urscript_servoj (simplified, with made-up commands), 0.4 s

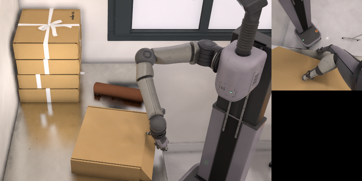R joints 95 41 55 101 -79 -72 -41, 380 -171 67, -17 -67 -73, -26 74 -62, 81, tips 13 -10 103, 20 85 106, 5 89 105, -9 34 55. Torso joints 829. Camera 1465 542 1409, -61 -48 -63, -65 76 5
servoj([1.6622, 0.7084, 0.9593, 1.7661, -1.3861, -1.2542, -0.7123])
rq_move(0)
set_thumb([0.013, -0.010, 0.103])
set_index([0.020, 0.085, 0.106])
set_middle([0.005, 0.089, 0.105])
set_ring([-0.009, 0.034, 0.055])
set_torso([0.829])

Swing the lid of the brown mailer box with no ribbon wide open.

servoj([1.6848, 0.4566, 0.8602, 1.7441, -1.5086, -1.3702, -0.4467])
set_index([0.020, 0.088, 0.104])
set_ring([-0.009, 0.034, 0.056])
